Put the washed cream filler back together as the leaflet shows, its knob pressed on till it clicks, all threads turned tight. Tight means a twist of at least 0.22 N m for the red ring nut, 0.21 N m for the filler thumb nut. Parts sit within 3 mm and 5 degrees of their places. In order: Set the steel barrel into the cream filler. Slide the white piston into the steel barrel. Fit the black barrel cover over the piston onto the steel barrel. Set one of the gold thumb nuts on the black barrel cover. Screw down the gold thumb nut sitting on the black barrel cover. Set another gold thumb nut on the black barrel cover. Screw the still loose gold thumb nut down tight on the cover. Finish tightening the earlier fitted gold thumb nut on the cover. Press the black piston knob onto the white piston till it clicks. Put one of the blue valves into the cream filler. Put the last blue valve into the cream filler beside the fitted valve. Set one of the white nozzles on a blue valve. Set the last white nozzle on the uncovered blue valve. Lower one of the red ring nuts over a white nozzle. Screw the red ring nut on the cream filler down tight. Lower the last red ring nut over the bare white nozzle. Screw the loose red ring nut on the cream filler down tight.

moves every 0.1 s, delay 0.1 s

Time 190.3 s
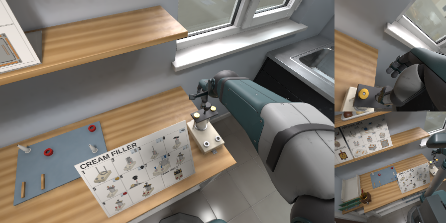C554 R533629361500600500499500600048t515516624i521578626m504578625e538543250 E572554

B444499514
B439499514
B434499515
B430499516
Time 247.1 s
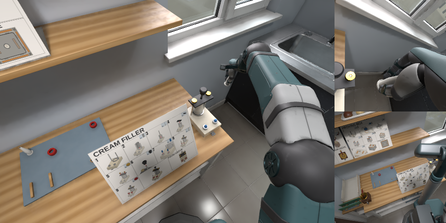C554 R567625388500600500517500598012t516531625i521560625m503557626e551565272 E572554

hold
R500501499
R499511494
R498523489
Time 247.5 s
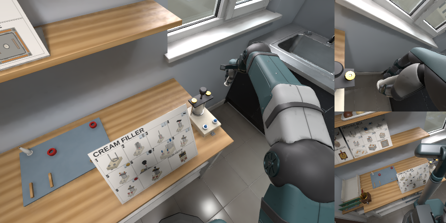C554 R567625388500600500517500598012t516531625i521560625m503557626e551565272 E572554

R496535483i500496499
R495544480
R495549478t498509497m501494497
R495549477
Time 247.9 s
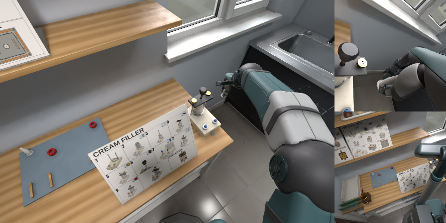C554 R565641381500600500517500598012t516531625i521559625m503557626e550561269 E572554

R495549477500499500500
R495546479t499509498i500497499
R496537483
R497526487
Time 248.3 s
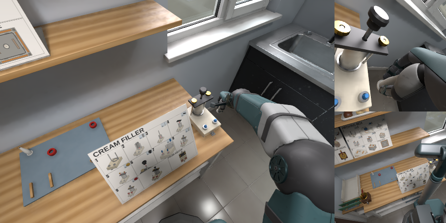C554 R563662371500600500517500599012t515531625i521559625m504558625e550561269 E572554

R499514493
hold
R500500500
hold
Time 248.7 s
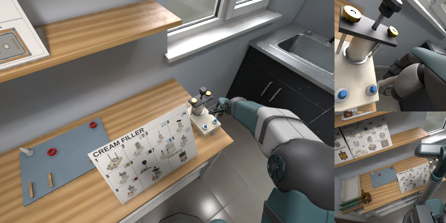C554 R563666369500600500517500599012t515531625i521559625m504558625e550562269 E572554

R500501500t501510497
R500510500
R500519500
R500521500
R500518500t499507498i500498499
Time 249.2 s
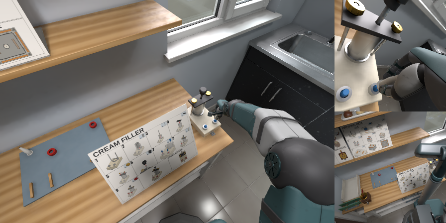C554 R563671369500600500517500599012t516531624i521559625m504558625e550564271 E572554

R500515500
R500513500
R500507500t500508498m500495498
R500503499
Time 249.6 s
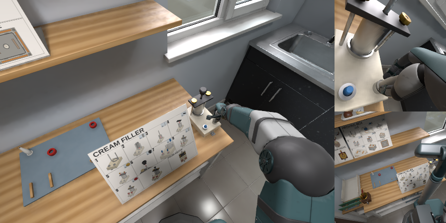C554 R563677370500600500517500599012t516531624i522559625m504557625e551567274 E572554

hold
hold
hold
Rm501495498
Rt500503499i500499500m500498499
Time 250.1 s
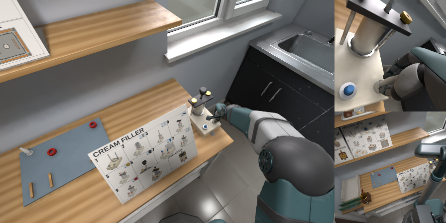C554 R563677369500600500517500599012t516531624i522559625m504557625e551568274 E572554

Rt500499500i500501500m500501500
Rt500497500i500503500m500503500
Rt500496500i500505500m500505500
Rt500489500i500511500m500509499
Rt500492500i500510500m500513500
Rt500495500m500510500
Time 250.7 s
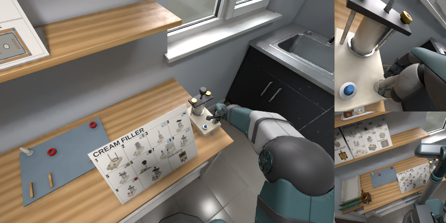C554 R563677369500600500517500599023t516526624i522565625m503563625e551568274 E572554

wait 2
Rm501500500
hold
R500499500
R500490500
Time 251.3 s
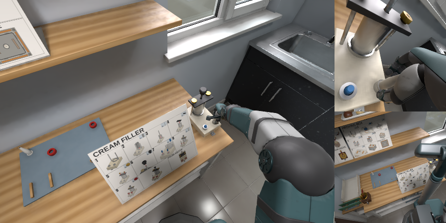C554 R563677369500600500517500599037t515521624i522572625m504573625e551568274 E572554

R500476500
R500465499
R500460499
R502458495
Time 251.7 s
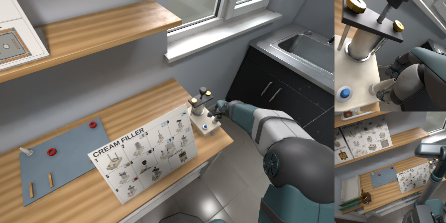C554 R563669369500600500517500599037t515521624i522572625m504573625e550563271 E572554

R504457489499501500500
R506454481
R507451476500502500500
R508450473500502500500
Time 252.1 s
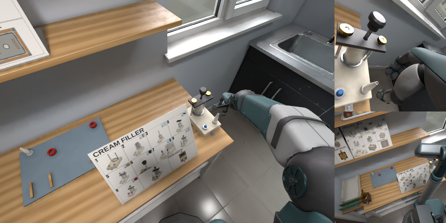C554 R564651365500600500518500598037t515521624i522572625m504573625e549553261 E572554

R509450472500503500500
R509450471499503500500
R509451471499503500500
R508458475499502500500
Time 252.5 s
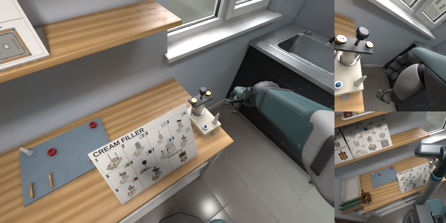C554 R567630354500600501521499598037t515521624i522572625m504573625e548541246 E572554

R506468481499502500500
R504482490
R502493496
hold
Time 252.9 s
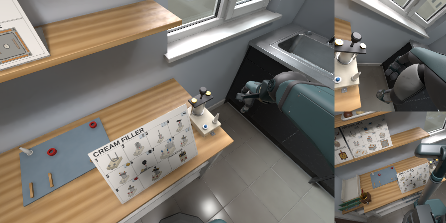C554 R570617346500600500524500597037t515521624i522572625m504573625e547536235 E572554

hold
hold
hold
B497500501
B489500503
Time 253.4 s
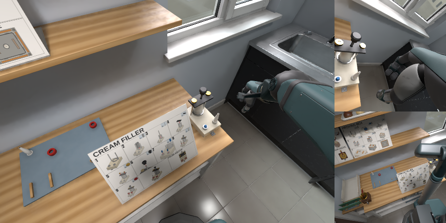C554 R570616346500600500524500597037t515521624i522572625m504573625e547536235 E572554

B479500507
B468500510
B458500513
B450499515
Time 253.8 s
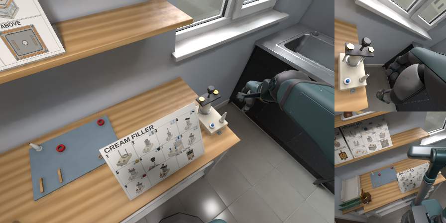C554 R570616346500600500524500597037t515521624i522572625m504573625e548536236 E572554

B443499517
B437499518
B432499519
B429499521
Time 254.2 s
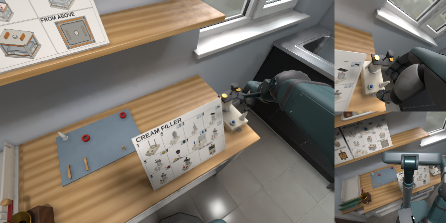C554 R570616346500600500524500597037t515521624i522572625m504573625e550536236 E572554

B429499521
B429499521
B431499521
B434499520
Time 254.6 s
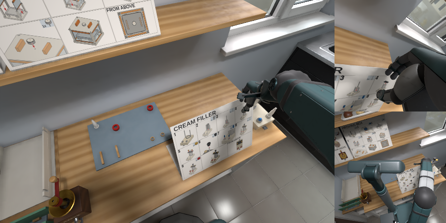C554 R570616346500600500524500597037t515521624i522572625m504573625e550536236 E572554

B439499518
B446499516
B454499513
B463499511
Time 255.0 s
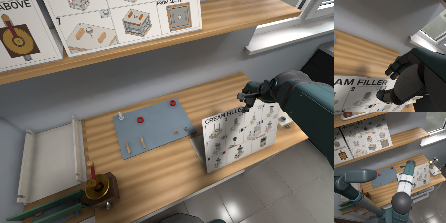C554 R570616346500600500524500597037t515521624i522572625m504573625e550536236 E572554

B473499507
B483500504
hold
B499500507
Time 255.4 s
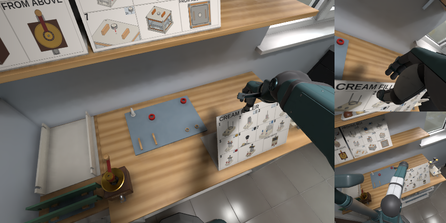C554 R570616346500600500524500597037t515521624i522572625m504573625e547536235 E572554

B501500518
B500500532
B500500544
R499500500 B500500554
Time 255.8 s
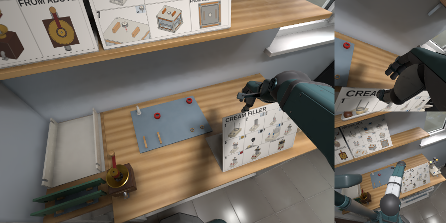C554 R570616346500600500524500597037t515521624i522572625m504573625e547536235 E572554

B500500563
R499500500 B500500571
B500500577
B500500581
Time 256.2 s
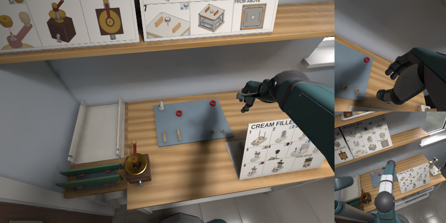C554 R569616346500600500524500597037t515521624i522572625m504573625e547536235 E572554

B500500581
B500500580
B500500578
B500500574
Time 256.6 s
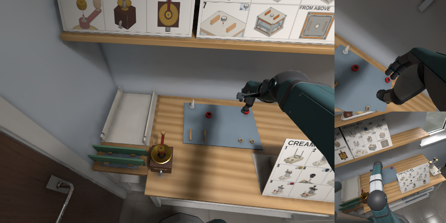C554 R569616346500600500524500597037t515521624i522572625m504573625e548536235 E572554

B500500567
B500500558
B500500549
B500500538
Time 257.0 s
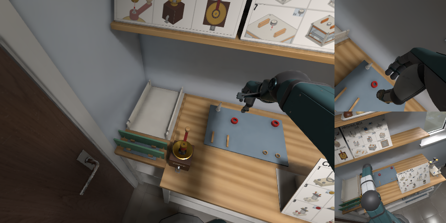C554 R570616346500600500524500597037t515521624i522572625m504573625e547536235 E572554

R501500500 B500500526
B500500513
R502500499
hold
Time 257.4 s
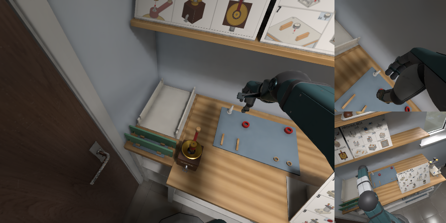C554 R570616346500600500524500597037t515521624i522572625m504573625e547536235 E572554

hold
R499499500
hold
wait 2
R505509508
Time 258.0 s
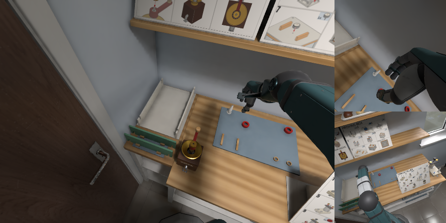C554 R570616346500600500524500597037t515521624i522572625m504573625e547536235 E572554

R510520518500501500500
R515531528
R517537533500502500500
R518540535
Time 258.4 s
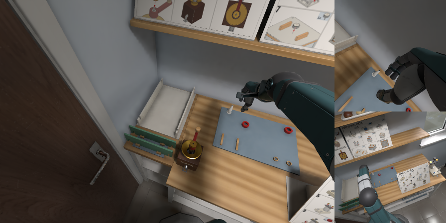C554 R573623352500600499525500597037t515521624i522572625m504573625e549540243 E572554

R519540535501502500500
R520540536
R520540535501502500500
R520540535
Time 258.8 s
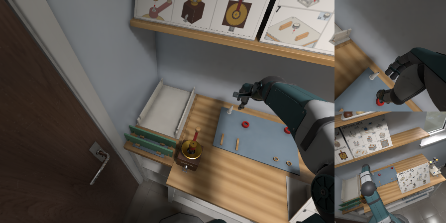C554 R582642369500600499527501596037t515521624i522572625m504573625e556557264 E572554

R520540535
R519540535501501499500
R518538534
R515531528502501500500
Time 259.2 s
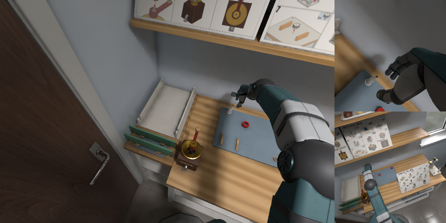C554 R589656381500600499529501596037t515521624i522572625m504573625e560572274 E572554

R512522520
R507511510
R503503503501500500500
hold
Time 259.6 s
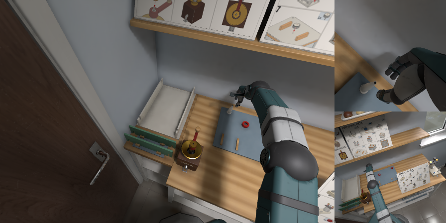C554 R593666390500600499530501595037t515521624i522572625m504573625e563587281 E572554

R500500500
hold
R499501501t500504500i499497500m500496500
R495507503500499500500t500505499i499498500m500499500
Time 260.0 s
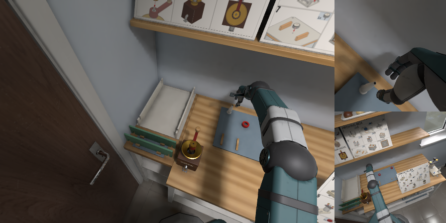C554 R593667390500600500530500595037t515521624i522572625m504572625e563588281 E572554

R491516506t500503500i500497500m500497500
R493522505500499500500t500504500m500499500
R497523503t500499500i500501500m499500500
R499523500t500503500i500498500m500499500
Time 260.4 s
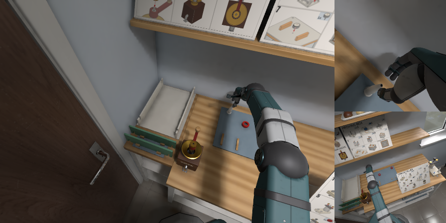C554 R591672392500600500529500596029t516525624i521569625m504570625e562592283 E572554

R499522500t499499500i500499500
R499522500i500499500m500499500
R500522500
R500521499t500499500
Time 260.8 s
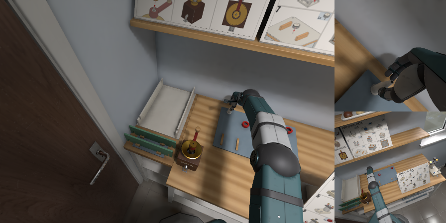C554 R591681392500600500529500596028t515526624i521568625m504569625e563598284 E572554

R500517499
R500510500
hold
hold
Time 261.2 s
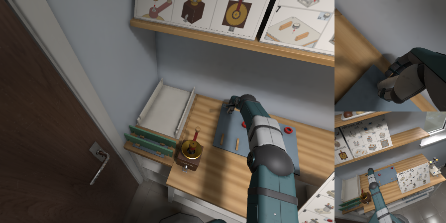C554 R591688392500600500529500596029t515525624i521568625m504569625e563602285 E572554

hold
Rt500505500i500496500m500495500
hold
Ri500496500m500495500
Rt500504500i500496500m500495500
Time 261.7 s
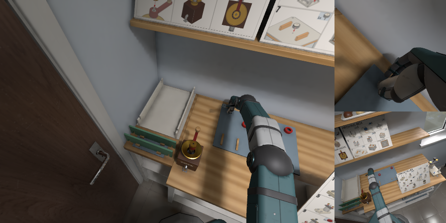C554 R591689392500600500529500596023t515528624i521566625m504565625e563603285 E572554

Rt500504500i500496500m500495500
Rt500504500i500495500m500495500
Rt500499500i500495500m500497500
Ri500495500m500500499
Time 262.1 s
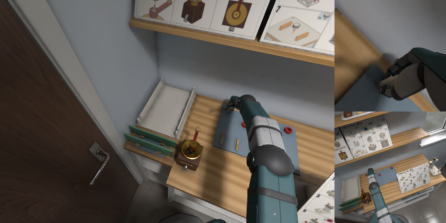C554 R591689392500600500529500596015t515531625i521561625m504561626e563603285 E572554

Rt500504499i500499499m500499499
Rt501510498i500499499m500498499
Rt501511497m500497499
Rt501508498i500497499
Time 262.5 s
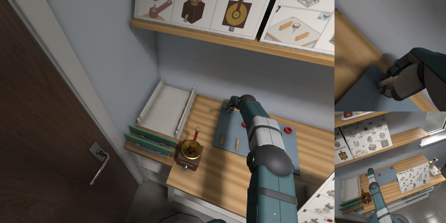C554 R591689392500600500529500596013t515532624i521560625m504560625e563603285 E572554

Rt500507498i499496499
Rm501496499
hold
R500498500
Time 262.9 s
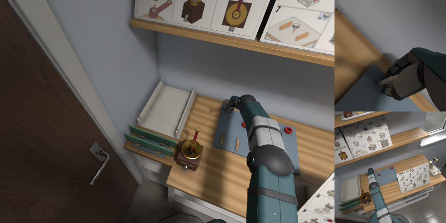C554 R591689392500600500529500596012t516533624i521560625m504560625e563603285 E572554

R500488499
R500476497
R499463489
R497455481
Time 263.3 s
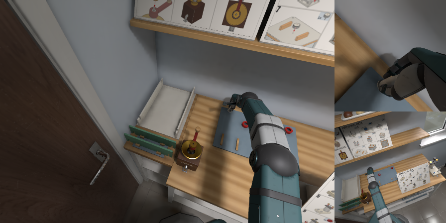C554 R591682391500600500529500596012t516533624i521560625m504560626e563599284 E572554

R496452475
R496453471t500508498i500495498m500495498
R496455469500501500500t500509498i500494498
R495455469
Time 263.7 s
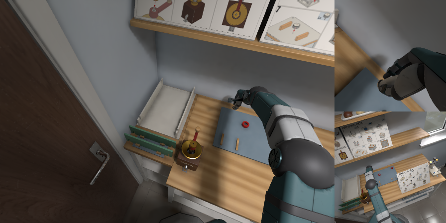C554 R589663381500600501529499596012t516533624i521560625m504560626e561576277 E572554

R495456468t500510497
R495456468499501500500
R495457468
R495457468499501501500
